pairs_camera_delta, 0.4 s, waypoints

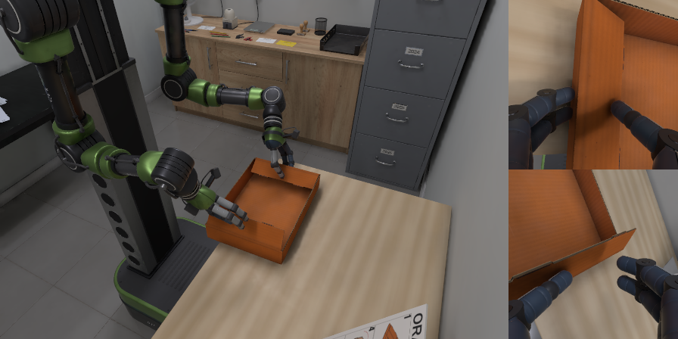R -50 132 899, 73 56 39, 53 -9 -85, 47, tips 0 -31 145, 12 33 146, -12 33 146. L 101 3 1153, 30 92 27, -44 38 -81, 38, tips 0 28 146, 12 -28 147, -12 -28 147. Base. Camera 1595, -4 -76 -64

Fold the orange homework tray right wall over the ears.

R: position x=+9 y=+13 z=+4 rotation rx=+15.6 ry=+10.6 rz=+10.5 grip=+5 thumb thumb_x=+0 thumb_y=-5 thumb_z=+1 index index_x=+0 index_y=+0 index_z=+0 middle middle_x=+0 middle_y=+0 middle_z=+0 | L: position x=-1 y=+2 z=+1 rotation rx=+0.2 ry=+0.2 rz=+0.0 grip=-16 thumb thumb_x=+0 thumb_y=-1 thumb_z=+0 index index_x=+0 index_y=+1 index_z=+0 middle middle_x=+0 middle_y=+8 middle_z=-1 | base forward=+0 left=+0 turn_left=+0.0
